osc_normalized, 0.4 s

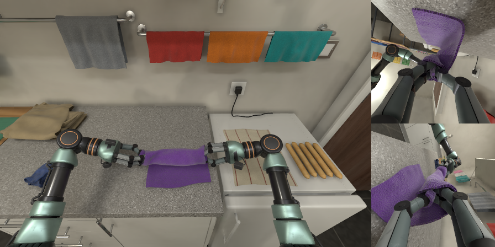R 508 -57 259, -1 97 -22, 20 22 95, 0, tips 0 -5 144, 12 2 146, -12 1 145. L 507 152 259, 0 -94 -34, 98 6 -16, 0, tips 0 5 145, 12 -3 146, -12 -4 148. Base. Head 0 41. Camera 138 0 746, 75 0 -66, 0 -100 0

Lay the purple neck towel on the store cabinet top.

[0.151, -0.002, -0.148, -0.115, 0.009, 0.003, 1.00, 0.000, 0.000, 0.000, 0.000, 0.000, 0.000, 0.000, 0.000, 0.000, 0.150, 0.000, -0.150, 0.174, 0.005, 0.006, 1.00, 0.000, 0.000, 0.000, 0.000, 0.000, 0.000, 0.000, 0.000, 0.000, 0.000, 0.000, 0.000, 0.000, 0.000]
